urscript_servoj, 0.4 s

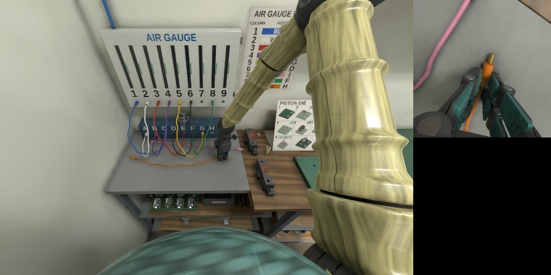R joints 129 14 12 116 -54 -23 136, 643 -209 880, 0 0 -100, -100 -4 0, 13. Torso joints 711. Base. Camera 131 -16 1563, 70 -14 -70, -19 -98 0
servoj([2.2461, 0.2493, 0.2089, 2.0268, -0.9497, -0.3977, 2.3815])
rq_move(225)
set_torso([0.711])
set_base([0.000, 0.000, 0.0000])

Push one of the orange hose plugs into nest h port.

servoj([2.3318, 0.3131, 0.2337, 2.0556, -0.9327, -0.4873, 2.3439])
rq_move(255)
set_base([0.000, 0.000, -0.0004])
